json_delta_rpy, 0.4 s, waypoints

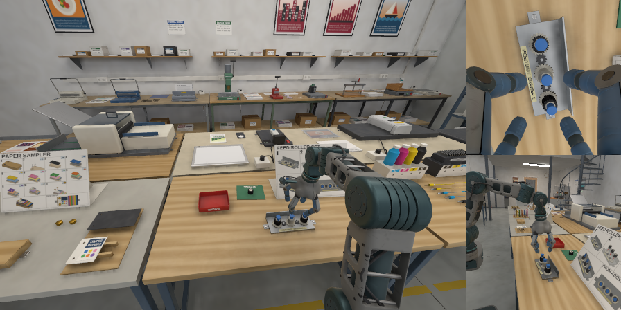R 487 -278 143, 13 4 -99, 45 -89 3, 67, tips 0 -41 158, 46 0 158, 0 46 158, -46 0 158. Base. Camera 28 138 702, 84 -24 -49, -27 -96 0

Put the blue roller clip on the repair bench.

{"arm": {"position": {"x": 17.4, "y": -0.8, "z": -66.0}, "rotation": {"roll": -2.3, "pitch": 7.3, "yaw": 2.5}, "grip": 0.23, "thumb": {"thumb_x": 0.0, "thumb_y": 12.6, "thumb_z": 0.0}, "index": {"index_x": -16.9, "index_y": 0.0, "index_z": 0.0}, "middle": {"middle_x": 0.0, "middle_y": -17.0, "middle_z": 0.0}, "ring": {"ring_x": 17.0, "ring_y": 0.0, "ring_z": 0.0}}}
